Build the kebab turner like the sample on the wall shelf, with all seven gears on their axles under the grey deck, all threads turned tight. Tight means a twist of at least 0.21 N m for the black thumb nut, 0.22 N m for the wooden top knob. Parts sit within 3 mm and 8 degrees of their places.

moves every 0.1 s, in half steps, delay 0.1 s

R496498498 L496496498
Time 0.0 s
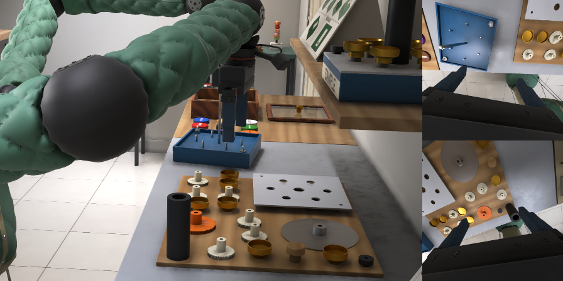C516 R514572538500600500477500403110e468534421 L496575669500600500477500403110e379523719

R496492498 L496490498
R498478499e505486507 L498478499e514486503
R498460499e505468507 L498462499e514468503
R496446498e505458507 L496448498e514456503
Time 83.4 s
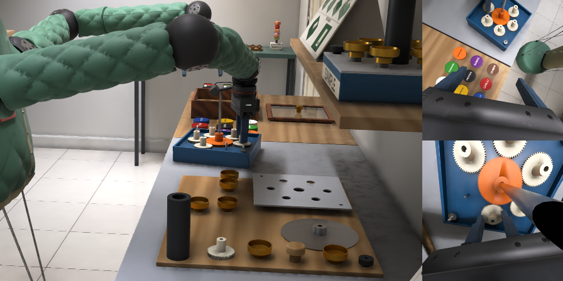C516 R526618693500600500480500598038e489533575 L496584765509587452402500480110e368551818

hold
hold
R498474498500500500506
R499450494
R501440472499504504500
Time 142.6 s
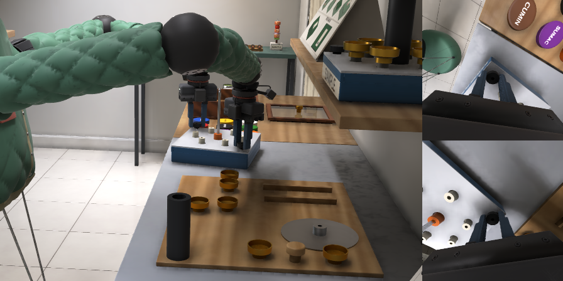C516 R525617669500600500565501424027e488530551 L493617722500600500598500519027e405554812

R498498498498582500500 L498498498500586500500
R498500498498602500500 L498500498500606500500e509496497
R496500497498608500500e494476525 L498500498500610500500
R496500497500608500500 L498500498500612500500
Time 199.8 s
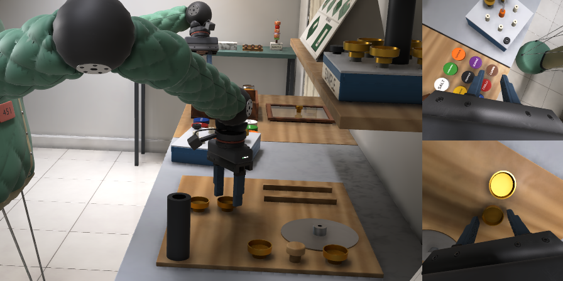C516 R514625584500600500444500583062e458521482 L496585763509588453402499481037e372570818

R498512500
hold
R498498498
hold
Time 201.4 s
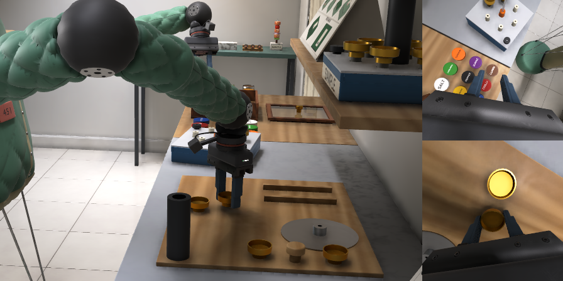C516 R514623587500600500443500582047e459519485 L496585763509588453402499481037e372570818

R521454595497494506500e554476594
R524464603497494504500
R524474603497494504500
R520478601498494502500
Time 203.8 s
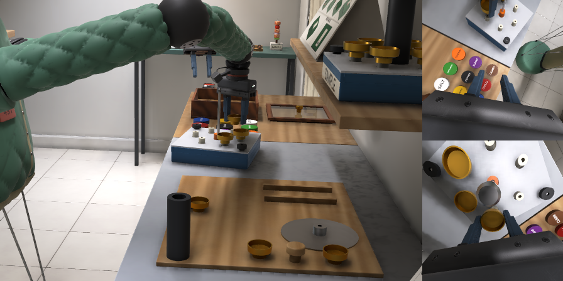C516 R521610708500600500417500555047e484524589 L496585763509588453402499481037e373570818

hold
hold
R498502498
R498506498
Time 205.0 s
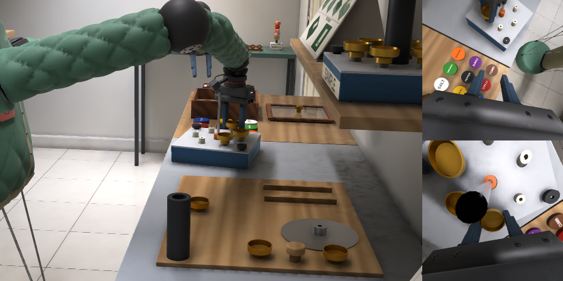C516 R521614709501600500416501555047e484527590 L496585763509588453402499481037e373570818

R496500497
R494498497
R493498495
R495498493
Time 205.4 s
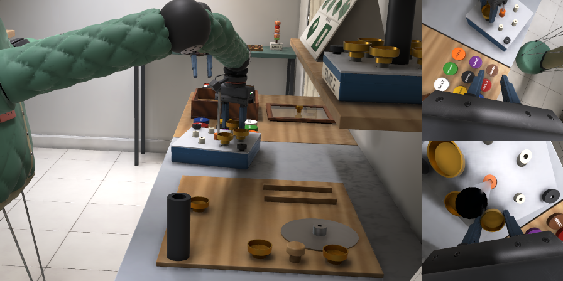C516 R521614709501600500416500555046e484526590 L496585763509588453402499481037e373570818

R497498491
R501498492
R503496496
R502496500
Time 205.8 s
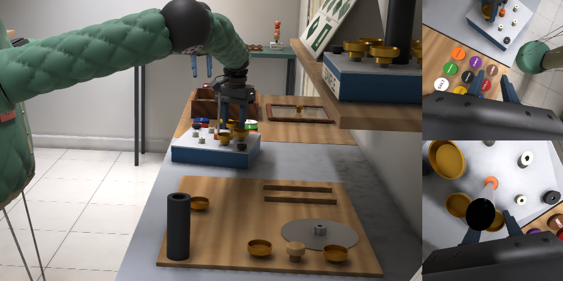C516 R521614708500600501416500555046e485527589 L496585763509588453402499480037e373570818

R499496504
R495496503
R493496503
R492496499
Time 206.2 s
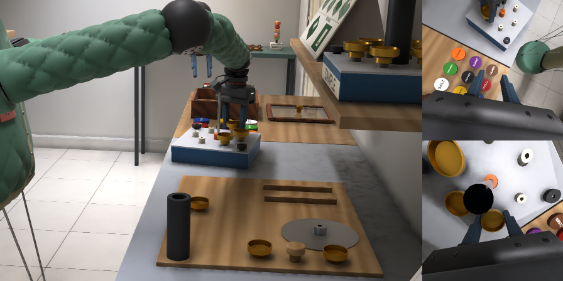C516 R521614709500600500416500555046e484527590 L496585763509588453402499481037e373570818

R491496494
R493496491
R497496491
R501498496
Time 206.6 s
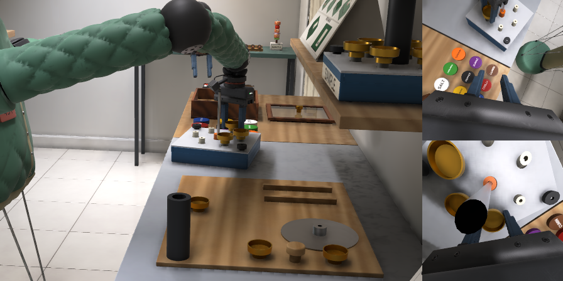C516 R520614708501600501416500555046e485526589 L496585763509588453402499481037e373570818

R500498500
R500504502
R498508500
R498508498
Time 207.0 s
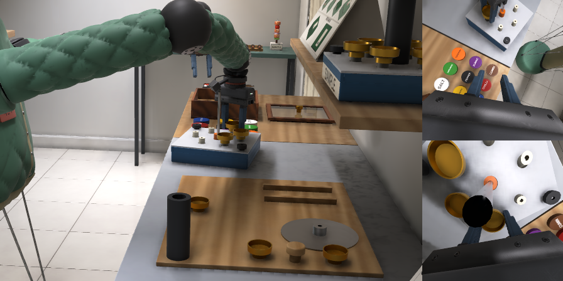C516 R521615708500600500416500555046e485527590 L496585763509588453402499481037e373570818

hold
hold
R498500498500500500512
hold
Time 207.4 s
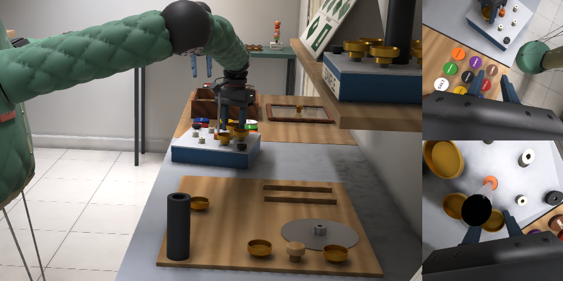C516 R521616708500600500416500555046e485528590 L496585763509588453402499481037e373570818

hold
hold
hold
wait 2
R498474498502500500504
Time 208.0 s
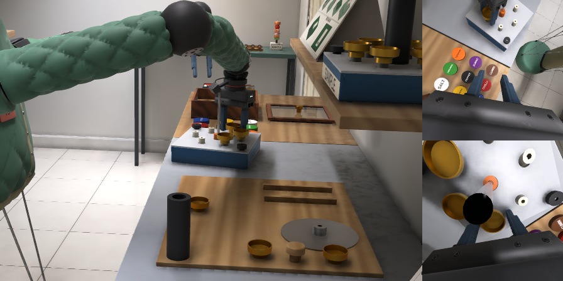C516 R521616708500600500416500555058e485528590 L496585763509588453402499481037e373570818

R499450496500500500500
R504438488491496505500
R510440477482492509500
R524444453477486515500
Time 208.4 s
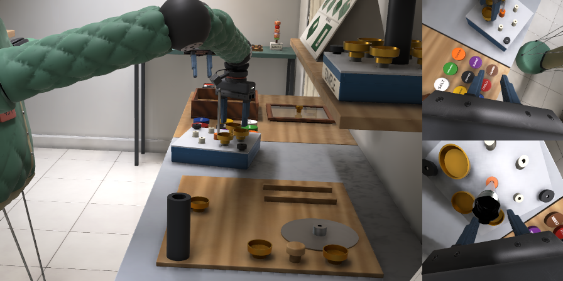C516 R521607707498600497415500553062e483524591 L496585763509588453402499481037e373570818

R541448426473480516500e495500519
R546462402473476514500
R542472391478476509500
R535486384483476505500
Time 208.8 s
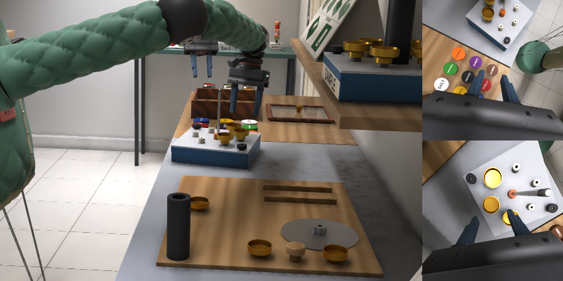C516 R530598691490597478409500540062e483521587 L496585763509588453402499481037e373570818

R529496383487474504500
R523504384489474504500
R521506382491476503500e506498436
R519508386492476501500e503496434
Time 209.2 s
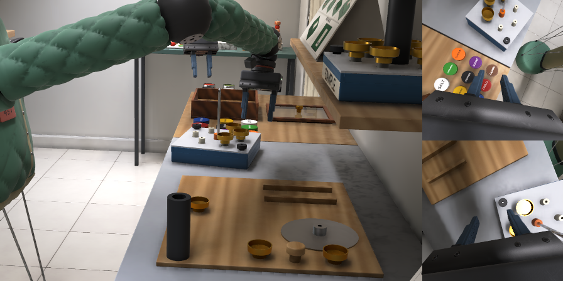C516 R536598667492594468403499523062e485518570 L496585763509588453402499480037e373570818

R517508385494476501500e501498431
R515510383494476501500
R513510381494478499500
R513510385496478499500
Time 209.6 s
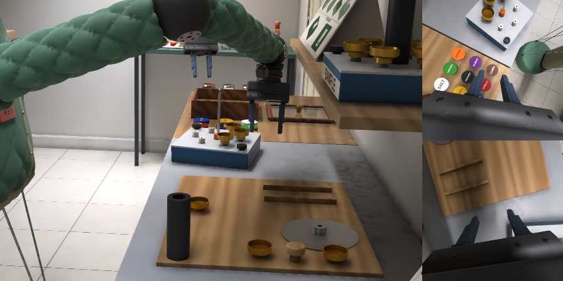C516 R540601642498593463400500505062e483516551 L496585763509588453402499480037e373570818

R512510387496478501500
R512510387496478499500e489502429
R512510387496478499500e485500429
R513510381496478499500e484504424
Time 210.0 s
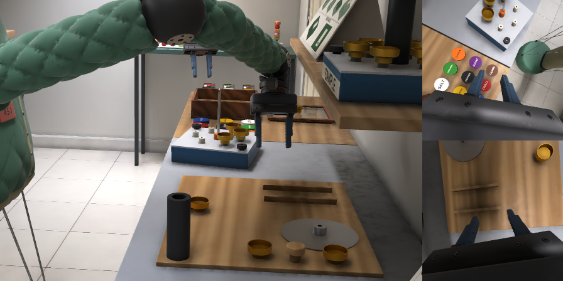C516 R543604619504592460401500489062e480514532 L496585763509588453402499481037e373570818

R513510383496478499500e482508424
R513510383496478499500e480508426
R515508385496478499500
R515508385496480499500
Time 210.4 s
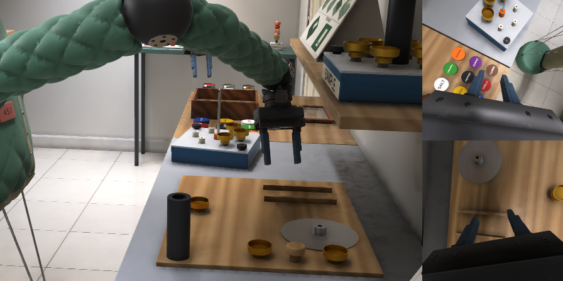C516 R547607594511591459404500473062e473514514 L496585763509588453402499481037e372570818

R514508387496480497500
R516508387496480497500e471512432
R519508384496478499500e468512434
R521508386498478500500e468516436
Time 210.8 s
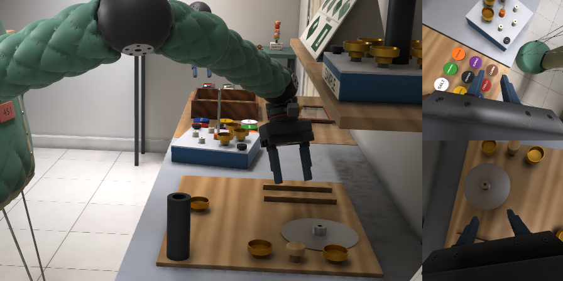C516 R550609570518589459409500459062e465516496 L496585763509588453402499481037e372570818

R521512386498480498500
R522512388498480498500
R523514386498480498500
R526518389498480498500e471558432
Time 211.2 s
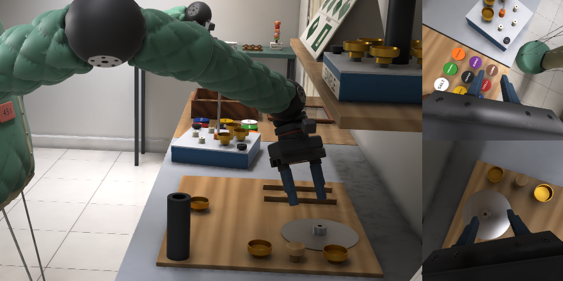C516 R555612547525589461416500445062e456520481 L496585763509588453402499481037e372570818

R527522395498480500500e474562439
R523526419498484500500
R517522444498486498500
R508512475
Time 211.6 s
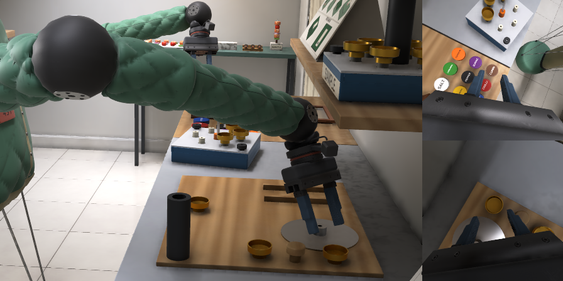C516 R561617527530588464424500435062e450529470 L496585763509588453402499480037e372571818

hold
hold
hold
R499510494
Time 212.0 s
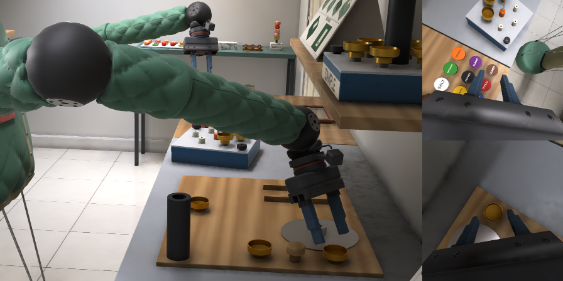C516 R562618526532588464425500433062e450530469 L496585763509588453402499481037e372571818

R502520490
R506526487
R508526487
R508524489
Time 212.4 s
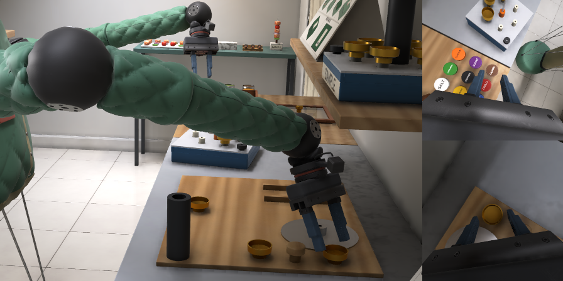C516 R563623524532588464425500433062e451533469 L496585763509588453402499481037e372570818

R506522491
R503512492
hold
hold
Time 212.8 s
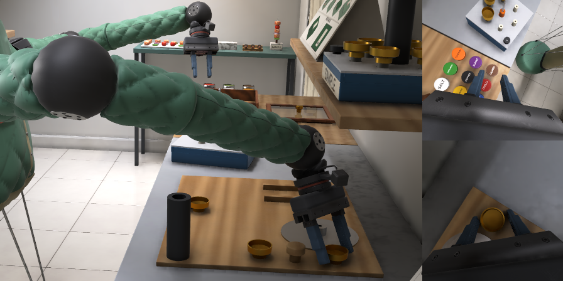C516 R564627522532588464425500433062e452534469 L496585763509588453402499481037e372571818

hold
R498496500500500500473
hold
hold
hold
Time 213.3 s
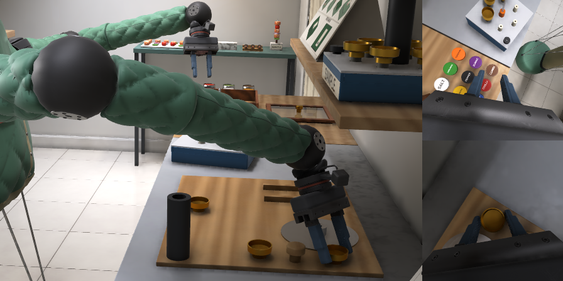C516 R564627522532588464425500433046e452534470 L496585763509588453402499481037e372571818

R496498497
hold
hold
hold
R495478505
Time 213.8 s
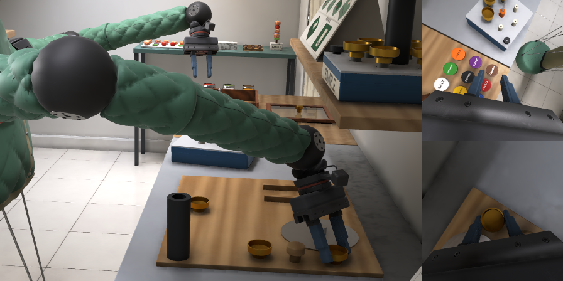C516 R564627522532588464425500433046e452534469 L496585763509588453402499481037e372571818

R490458514500498500500
R477450543e507472517
R460456570498498498500
R451462591
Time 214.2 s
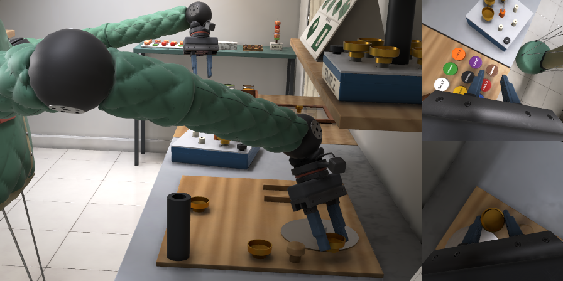C516 R561620529532588465426500433046e451529471 L496585763509588453402499480037e372570818

R448474595
R448480597e531480544
R447484599500498500500e533478548
R445486598e534482550
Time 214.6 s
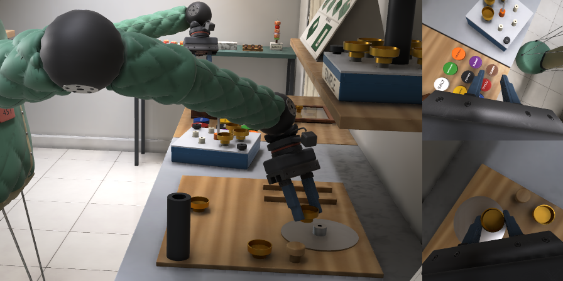C516 R550614549533587464426500432046e456523478 L496585763509588453402499481037e372570818

R446488597e536486552
R448488597500500500500e539486559
R447490599500498498500e540488563
R445492598e542490568
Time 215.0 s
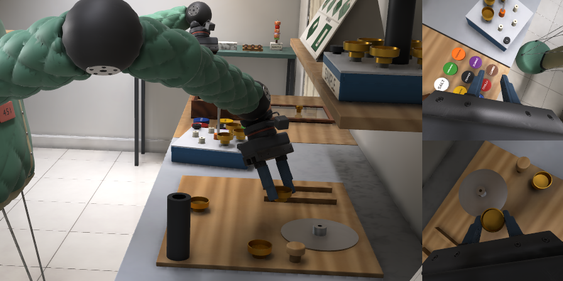C516 R540612570534587464427500432046e462519489 L496585763509588453402499481037e372570818

R446492597500498500500
R446490597
R448492597
R447492599498498500500e540490588
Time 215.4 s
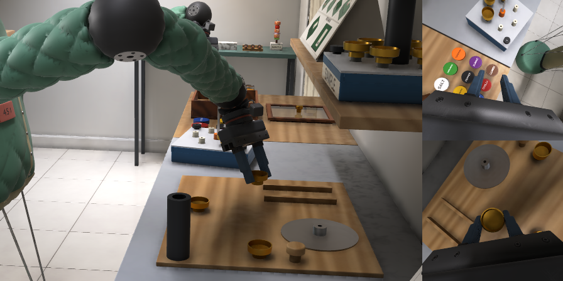C516 R528611591535586464428500431046e469517502 L496585763509588453402499481037e372570818

R447492599e539488594
R447492599e535490593
R447492599
R447492599500498498500
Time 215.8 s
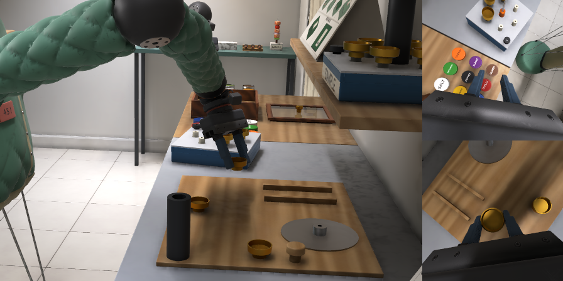C516 R518610612535586463429499430046e476513520 L496585763509588453402499481037e373570818

R449490601
R452492597
R451492601
R453490602500498500500e518500610
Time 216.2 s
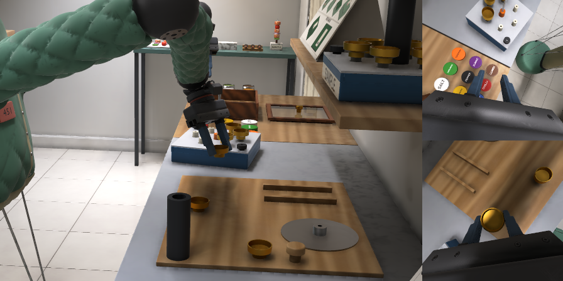C516 R508609634536586463429500429046e481513540 L496585763509588453402499481037e373570818

R457490602
R459490605
R463492605
R470490607
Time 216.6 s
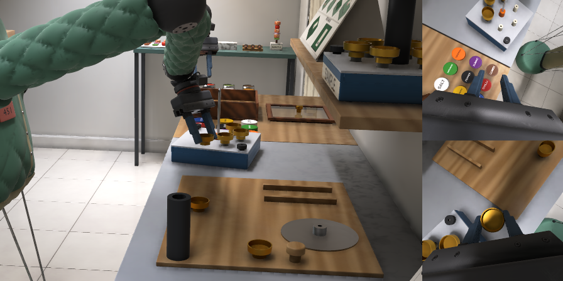C516 R499607656537586463430500429046e482513562 L496585763509588453402499481037e373570818

R477490606
R486490611502500500500
R494492609e494522610
R509494609504502501500e490526608
